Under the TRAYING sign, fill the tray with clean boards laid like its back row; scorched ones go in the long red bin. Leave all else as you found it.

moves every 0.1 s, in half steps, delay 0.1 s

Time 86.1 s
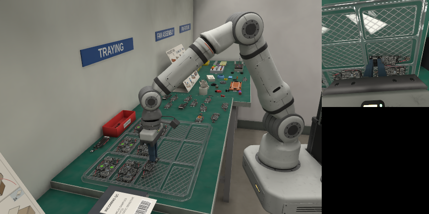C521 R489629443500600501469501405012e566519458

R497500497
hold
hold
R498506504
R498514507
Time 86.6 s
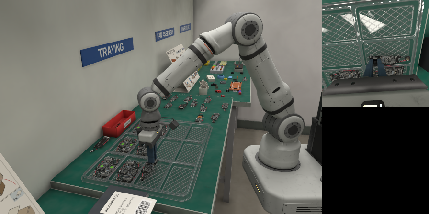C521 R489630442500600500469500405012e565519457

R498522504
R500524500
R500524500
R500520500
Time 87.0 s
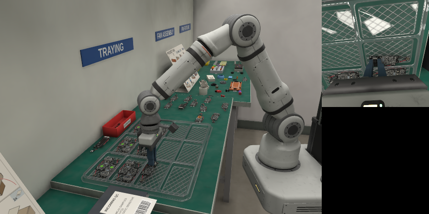C521 R488633443500600500469500405012e563520457

R501512501
hold
hold
hold
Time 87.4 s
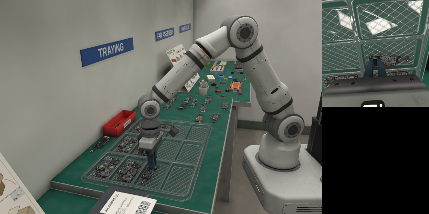C521 R489636443500600500469500405012e562521456

R500498500500500500513
hold
hold
hold
R500498500
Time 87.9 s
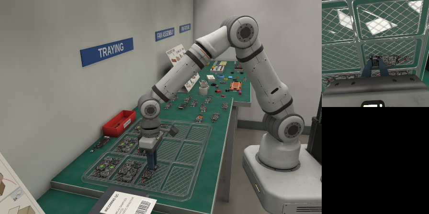C521 R489636443500600500469500405024e562521456

R499482501
R500468508
R504462534
R508468563
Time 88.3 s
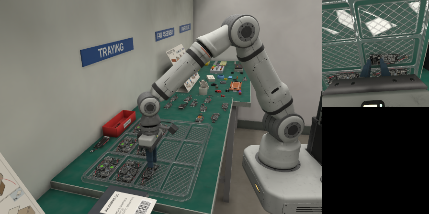C521 R488633444500600500469500405025e563520457

R512480594
R514492617
R514498630
R514500635500498500500
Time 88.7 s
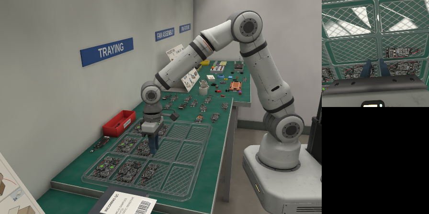C521 R490628461500600500469500405025e567517464

R515500637
R517500638
R514500638
R514500638
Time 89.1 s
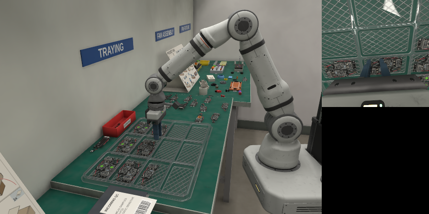C521 R493628488500600500470500405025e569517474

R514500638500498500500
R514500638
R514500638
R514500638
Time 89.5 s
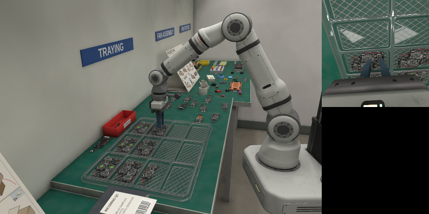C521 R496628516500600499471499404025e568519485

R514500638503498500500
R515500637
R512500637
R514500638
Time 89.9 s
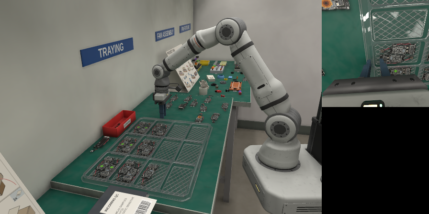C521 R499628544500600500472500404025e566524498

R514500638500498500500
R514500635
R513502631
R513502623
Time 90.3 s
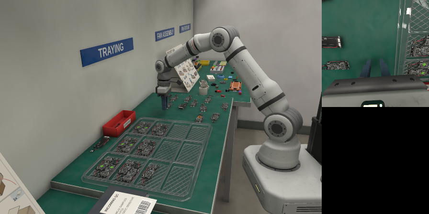C521 R502628572500600499473499404025e564533513

R513504607
R509506588
R505512563503498500500
R503514543
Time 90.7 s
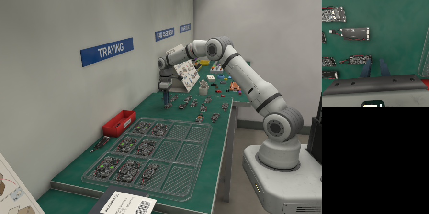C521 R504629594500600499473499404025e562545526

R503508521
hold
hold
hold
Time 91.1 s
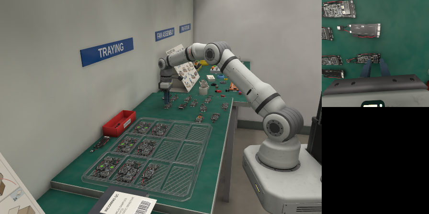C521 R505631600500600500474500404025e562549530

R499512499
R499524499
R499530499
R499526499
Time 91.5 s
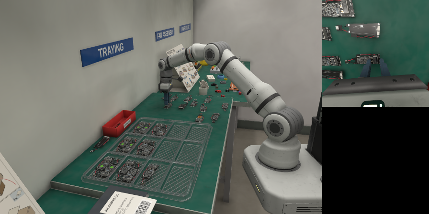C521 R505633600500600500474500404025e561549530

hold
R500504500
hold
hold
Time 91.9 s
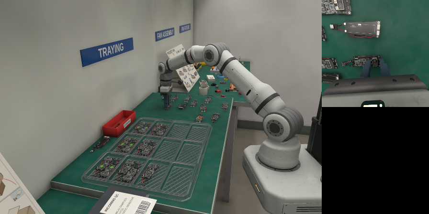C521 R505637599500600500474500404025e561550530

hold
R500500500500500500484
hold
hold
R500498500
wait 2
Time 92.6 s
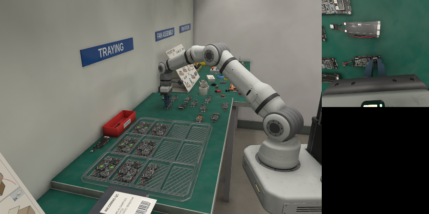C521 R505637599500600500474500404012e561551530

R500496500
R500480500500500500497
R500462494500500500497
R499458469500500500497
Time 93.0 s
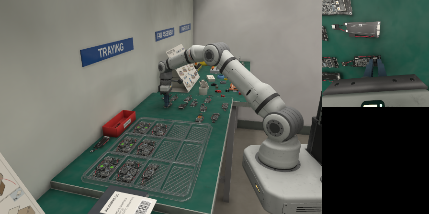C521 R504634600500600500474500404012e561550530

R496466439500500500505
R491480406
R491490385
R489498371
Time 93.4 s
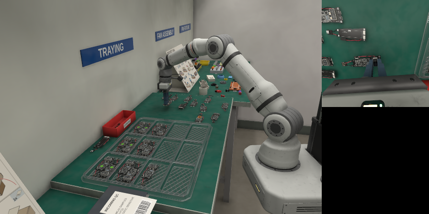C521 R503629586500600501474501404012e563541522

R490498366497502500500
R490500366
R490500366
R489498365
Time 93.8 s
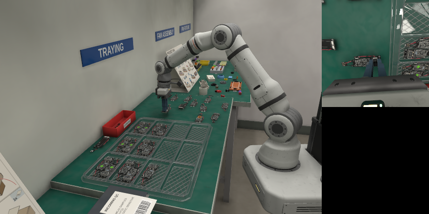C521 R501629556500600500473500404012e566527504

R489498365
R489498368500502500500
R489500368
R489500368
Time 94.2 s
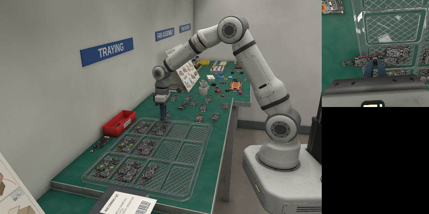C521 R499628532500600500472500404012e568522493

R489500368
R489498368
R487498366
R487498366499502499500
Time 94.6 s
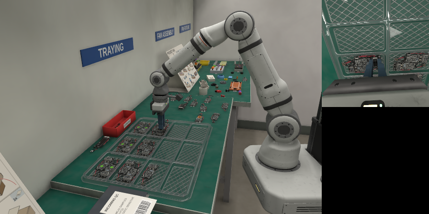C521 R496628501500600501472500404012e570517479

R489500368
R489500368
R490500366
R487498366
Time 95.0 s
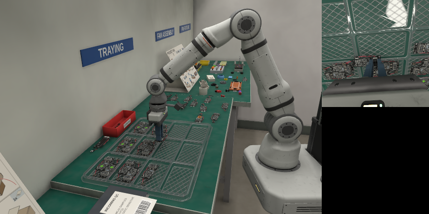C521 R494628474500600500471501404012e570516469

R487498366499502501500
R486498368
R489500368
R489500371
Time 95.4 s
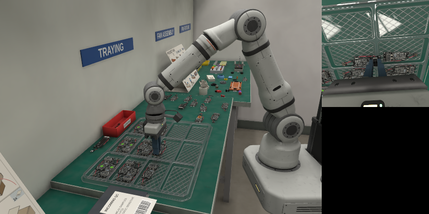C521 R492628451500600500470500405012e569517462

R488500376
R489500395
R491502412500502500500
R492502434
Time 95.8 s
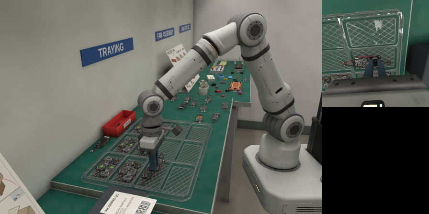C521 R490628427500600500470500405012e566519452

R494504454
R498504477
R499500493
hold
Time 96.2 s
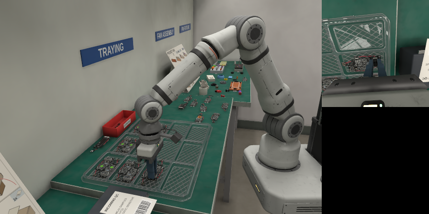C521 R490629419500600500469500405012e564521447

hold
R500500500
R500508500
R501524501
R500534503
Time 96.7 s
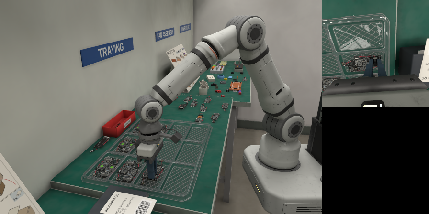C521 R490629419500600500469500405012e564521447

R500534503
R500524500
hold
hold
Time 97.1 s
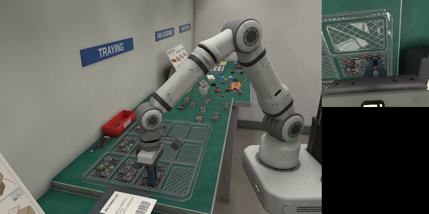C521 R490636420500600500469500405012e561523446

hold
R500500500500500500513
hold
hold
hold
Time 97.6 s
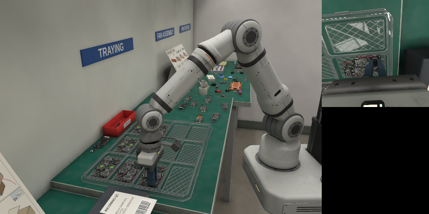C521 R490636419500600500469500405016e561523446

R500496500
R501482501
R504466507
R514460530
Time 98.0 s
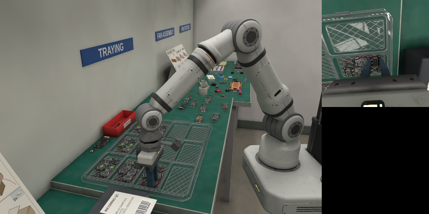C521 R490635420500600500469500405025e561523446

R525466558
R538480587
R547492606
R552498617500498500500
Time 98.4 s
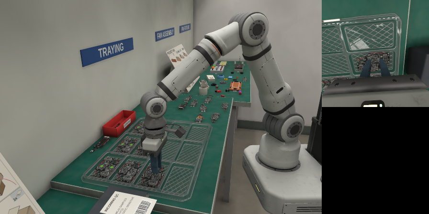C521 R494628430500600500469500405025e568518452

R554500620
R554500620
R554500620
R553500622501498499500
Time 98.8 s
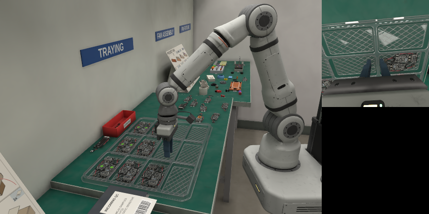C521 R505628454499600499470499405025e578513462

R553500622
R553500622500498500500
R553500622
R553500622
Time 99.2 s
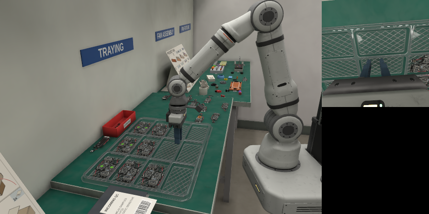C521 R515628478500600499471499404025e587510469

R553500622
R553500622501498499500
R553500622
R551500623
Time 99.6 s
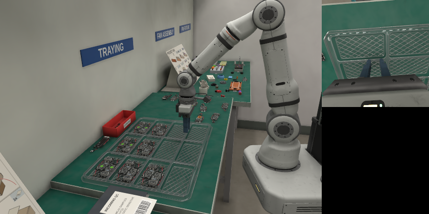C521 R527628505500600499472499404025e592509476

R551500623
R552502620501498499500
R549502615
R543504601
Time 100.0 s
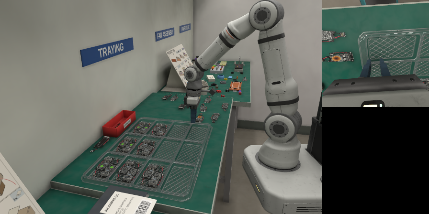C521 R536628527500600499473499404025e592510482

R535506584503498500500
R525512561
R516514542
hold
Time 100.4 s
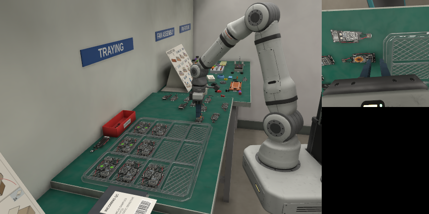C521 R544630545500600499474499403025e591512491

R502502509
hold
R500500500
hold
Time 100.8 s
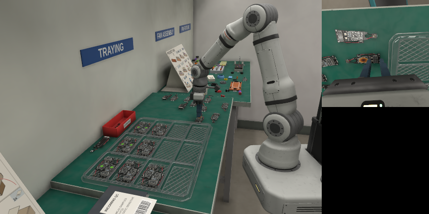C521 R545631547500600500474500403025e591513492

R499508499
R499518501
R499526501
R499528501
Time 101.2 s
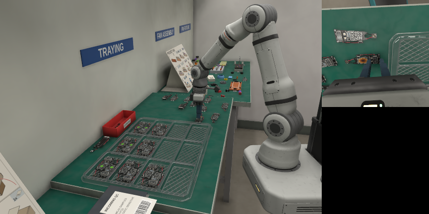C521 R545633546500600500474500403025e590513493

R500520500
hold
hold
R501500499
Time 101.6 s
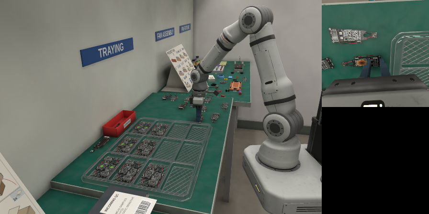C521 R545637547500600500474500403025e588514495

hold
hold
hold
R500500500500500500484
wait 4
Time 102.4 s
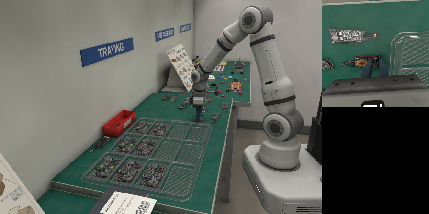C521 R545637547500600500474500403015e588514495

hold
R500488500
R500470500500500500497
R493448498500500500497
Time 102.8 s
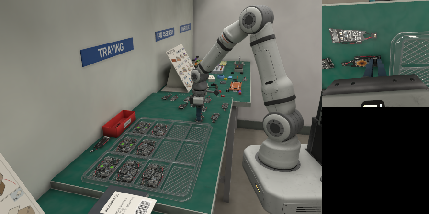C521 R545636547500600500474500403012e589514494

R480434496500500500497
R452438492501500501497
R417454483501500504505
R389476476501502504500
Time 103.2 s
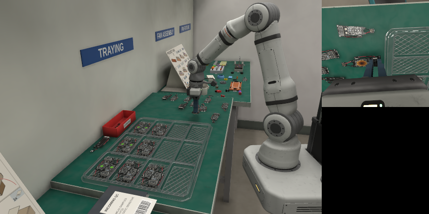C521 R536623545499600501474500404012e590512489

R375492472501502504500
R374498473500502506500
R375500472500502506500
R375500472501502507500
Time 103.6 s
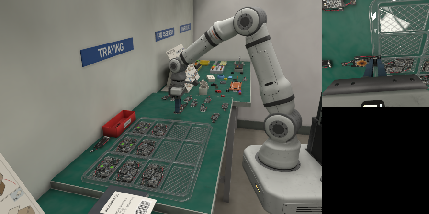C521 R514621540496600501472500404012e582515490

R375502472
R374500473501502507500
R374502473501502507500
R374500473501502507500
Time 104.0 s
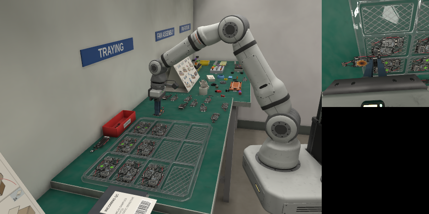C521 R489621534493600502471500404012e568521492

R377500474503502506500
R377500474503502506500
R378500472503500506500
R387500475501500507500
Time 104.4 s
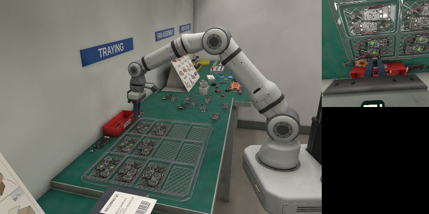C521 R464622528490599503470500405012e553531492

R403500479
R427500485501502504500
R447500489
R466500493
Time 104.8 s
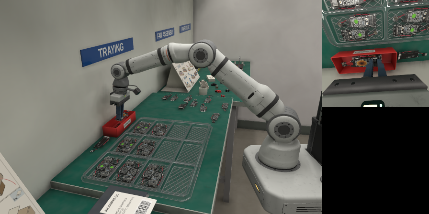C521 R446622524487599504469500405012e540543492

R485500498500500503500
hold
hold
hold
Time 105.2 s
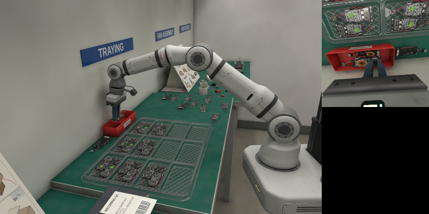C521 R442622524486599504469500405012e537546492

R500508500
R501516499
R501526499
R500532500
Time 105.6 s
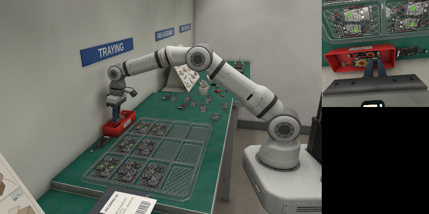C521 R443624524486599504469500405012e537546492

R500534500
R500532500
R500524500
R500516500
